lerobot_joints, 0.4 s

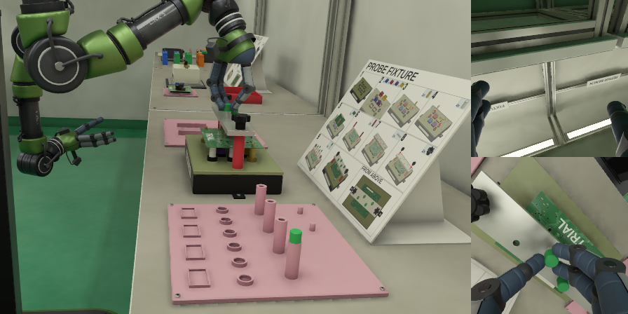R joints -19 1 121 -31 -100 -133, 463 -142 155, -3 4 -100, -76 64 5, 6, tips 0 -13 145, 12 11 147, -12 10 147. L joints -8 -20 22 -113 -108 93, 148 365 -28, 91 27 31, -32 94 13, 126, tips 0 75 145, 12 -74 147, -12 -74 147. Torso joints 709. Base. Camera 312 -1118 325, 17 95 -28, 99 -16 6
{"right_j1.pos": -18.8, "right_j2.pos": 1.3, "right_j3.pos": 121.4, "right_j4.pos": -31.2, "right_j5.pos": -99.5, "right_j6.pos": -132.5, "right_grip.pos": 5, "right_thumb_x.pos": 0.0, "right_thumb_y.pos": -12.7, "right_thumb_z.pos": 145.0, "right_index_x.pos": 11.5, "right_index_y.pos": 11.4, "right_index_z.pos": 146.5, "right_middle_x.pos": -11.5, "right_middle_y.pos": 9.6, "right_middle_z.pos": 146.8, "left_j1.pos": -8.5, "left_j2.pos": -19.7, "left_j3.pos": 22.1, "left_j4.pos": -113.4, "left_j5.pos": -107.8, "left_j6.pos": 93.4, "left_grip.pos": 100, "left_thumb_x.pos": 0.0, "left_thumb_y.pos": 75.1, "left_thumb_z.pos": 145.5, "left_index_x.pos": 11.5, "left_index_y.pos": -74.0, "left_index_z.pos": 146.6, "left_middle_x.pos": -11.5, "left_middle_y.pos": -74.0, "left_middle_z.pos": 146.6, "t1.pos": 708.7, "forward.pos": 0.0, "left.pos": 0.0, "turn_left.pos": 0.0}

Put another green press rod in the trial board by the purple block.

{"right_j1.pos": -18.8, "right_j2.pos": 0.2, "right_j3.pos": 120.0, "right_j4.pos": -31.0, "right_j5.pos": -97.3, "right_j6.pos": -131.1, "right_grip.pos": 0, "right_thumb_x.pos": 0.0, "right_thumb_y.pos": -7.7, "right_thumb_z.pos": 143.1, "right_index_x.pos": 11.5, "right_index_y.pos": 8.3, "right_index_z.pos": 145.2, "right_middle_x.pos": -11.5, "right_middle_y.pos": 5.6, "right_middle_z.pos": 145.5, "left_j1.pos": -8.5, "left_j2.pos": -19.7, "left_j3.pos": 22.1, "left_j4.pos": -113.4, "left_j5.pos": -107.8, "left_j6.pos": 93.4, "left_grip.pos": 100, "left_thumb_x.pos": 0.0, "left_thumb_y.pos": 75.2, "left_thumb_z.pos": 145.4, "left_index_x.pos": 11.5, "left_index_y.pos": -74.1, "left_index_z.pos": 146.5, "left_middle_x.pos": -11.5, "left_middle_y.pos": -74.1, "left_middle_z.pos": 146.5, "t1.pos": 708.7, "forward.pos": -0.2, "left.pos": 0.0, "turn_left.pos": 0.0}
